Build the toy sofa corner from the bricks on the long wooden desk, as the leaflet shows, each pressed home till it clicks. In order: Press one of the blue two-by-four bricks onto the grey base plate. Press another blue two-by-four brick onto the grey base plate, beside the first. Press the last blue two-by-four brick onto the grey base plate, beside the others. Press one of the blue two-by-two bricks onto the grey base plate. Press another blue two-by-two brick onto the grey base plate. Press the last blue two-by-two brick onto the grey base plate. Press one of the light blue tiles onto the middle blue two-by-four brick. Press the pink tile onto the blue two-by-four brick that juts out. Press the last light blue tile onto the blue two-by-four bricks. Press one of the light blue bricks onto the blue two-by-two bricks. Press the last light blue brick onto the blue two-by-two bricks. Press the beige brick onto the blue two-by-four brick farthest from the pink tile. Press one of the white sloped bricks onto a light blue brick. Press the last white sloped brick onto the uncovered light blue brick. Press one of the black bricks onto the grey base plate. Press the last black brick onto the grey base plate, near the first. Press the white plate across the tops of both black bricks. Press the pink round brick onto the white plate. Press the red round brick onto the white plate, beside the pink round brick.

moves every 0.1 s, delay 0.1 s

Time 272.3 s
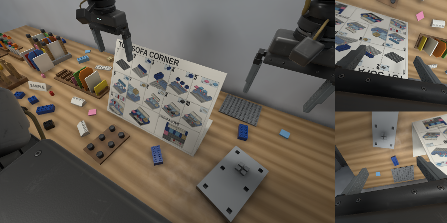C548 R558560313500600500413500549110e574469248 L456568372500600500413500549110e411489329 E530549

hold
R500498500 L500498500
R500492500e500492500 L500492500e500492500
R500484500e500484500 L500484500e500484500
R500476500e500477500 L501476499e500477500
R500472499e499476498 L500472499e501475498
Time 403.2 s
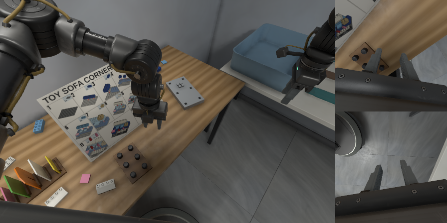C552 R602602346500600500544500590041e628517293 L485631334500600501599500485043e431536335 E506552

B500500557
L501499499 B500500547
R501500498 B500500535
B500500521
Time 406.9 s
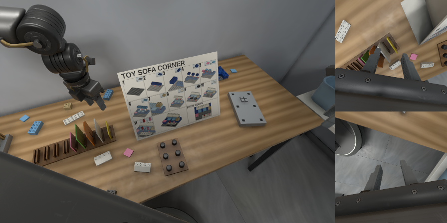C552 R624602322500600500562500578041e639517265 L430615347504599509592500460048e376529321 E518552

L432511511502501499500
L433512511502502499500
L433515511503501500500
L433517511503501500500
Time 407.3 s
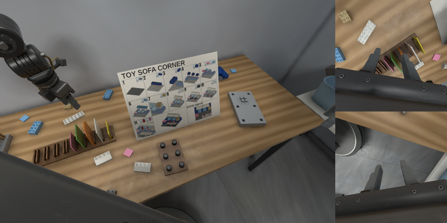C552 R624602322500600500562500578041e639518265 L403620351507599511591499458048e359541303 E518552

L434519511503501500500
L435520512502501500500
L435520512502501500500
L435521512503501500500
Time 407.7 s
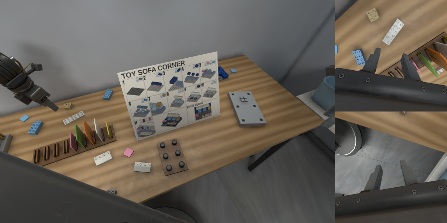C552 R624602322500600500562500578041e639518265 L377628355508599514590499457048e352550290 E518552

L434521512503501500500
L435521512503501500500
L435522513503501500500
L437523513503501500500
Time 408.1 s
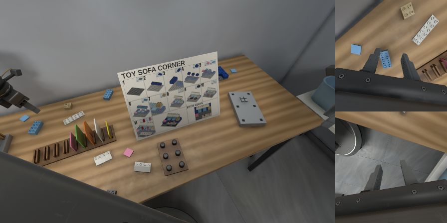C552 R624602322500600500562500578041e639518265 L350637359510598517590499455048e351551288 E518552

L444522512502501500500
L453522510502501500500
L470520508
L484517506
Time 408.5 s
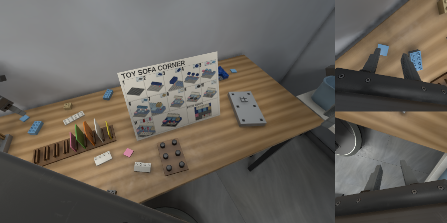C552 R624602322500600500562500578041e639517265 L329646361511598519589499454048e357552300 E518552

L495511504
hold
hold
hold
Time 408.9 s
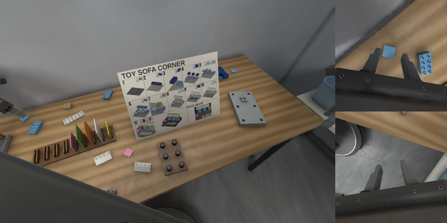C552 R624602322500600500562500578041e639518265 L326650362511597520589500454048e360555304 E518552

hold
L498513501
L496524501500501500500
L496524501
R500500500 L499514501
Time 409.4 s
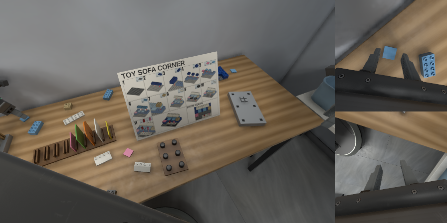C552 R624602322500600500562500578041e639518265 L325654363511598519589500454048e361559306 E518552

L500506500
L500502499501500500460
L500501500500500500460
L500501500500500500460
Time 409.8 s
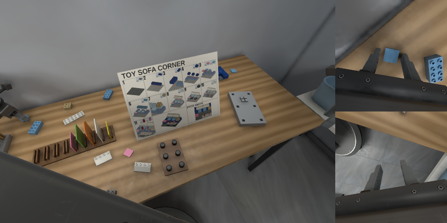C552 R624602322500600500562500578041e639518265 L325658363511597520589500454043e362562307 E518552

L501501501500500500469
L500499500
L501489500
L503478500500501500500
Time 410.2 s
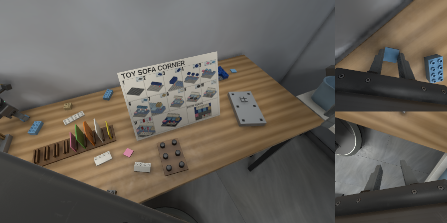C552 R624602322500600500562500578041e639518265 L325658363511597520589500454031e362562307 E518552

L516465498500505501500e487478484
L532457494500510501500
L547457492500515501500
L555463492502518500500
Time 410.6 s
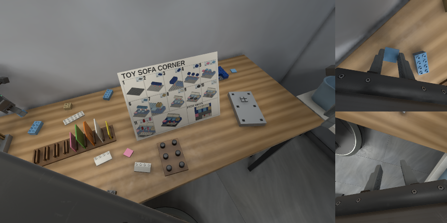C552 R624602322500600500562500578041e639518265 L331646362511597520585501448031e357554300 E518552

L559469493505519501500
L562472494508520501500
L563473494509519501500
L562474494510518501500
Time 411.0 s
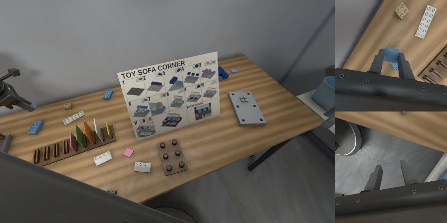C552 R624602322500600500562500578041e639518265 L354633360514596523569507428031e350551285 E518552

L563474494510518501500e496504483
L564475494510518501500e498506490
L564475494508519501500
L563475493506519501500
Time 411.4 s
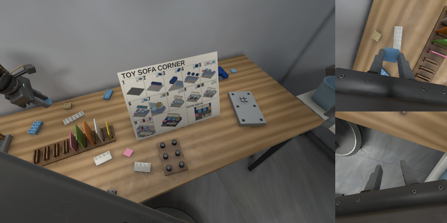C552 R624602322500600500562500578041e639518265 L379622358518593532549520415031e348553278 E518552

L564475491503520502500
L565475491500521504500
L564477490496522505500
L563479490494522507500
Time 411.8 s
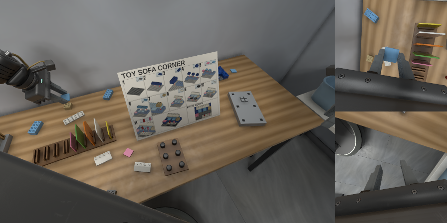C552 R624602322500600500562500578041e639517265 L404612355523592532524527407031e351550286 E518552

L563481489492523508500e535468561
L564483489491524509500e546454563
L563485488491524510500e556443559
L562487488492523511500e565442554
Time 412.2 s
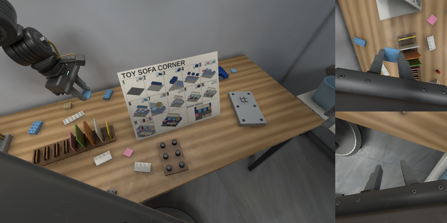C552 R624602322500600500562500578041e639517265 L429604351520597516491518402031e363537309 E518552

L561491489493523511500e572450548
L562495490494523510500e578456541
L563499490496523508500e580469535
L562501491499522506500e575479527
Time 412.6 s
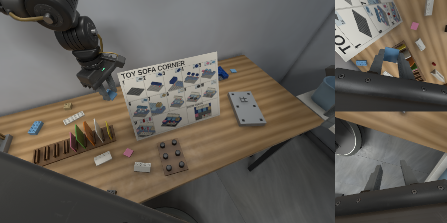C552 R624602322500600500562500578041e639518265 L453601347507600501458504409031e392516329 E518552

L557502492500520504500
L550502493501517502500
L538501495501513501500
L525501497501509500500
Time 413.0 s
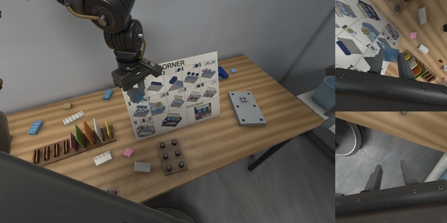C552 R624602322500600500562500578041e639517265 L476601344500600499435499424031e419510338 E518552

L513501499
hold
L500500500
hold
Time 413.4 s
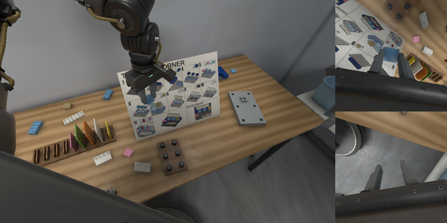C552 R624602322500600500562500578041e639517265 L484602343500600500429500430031e426510340 E518552

hold
B500500497
B500500488
B500500475
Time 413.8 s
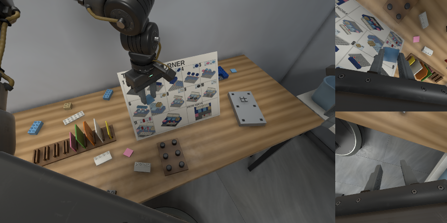C552 R624602322500600500562500578041e639517265 L484601343500600500429500430031e426510340 E518552

R501500499 B500500461
L502499499 B500500449
R503500498 B500500438
L502500499500501500500 B500500429
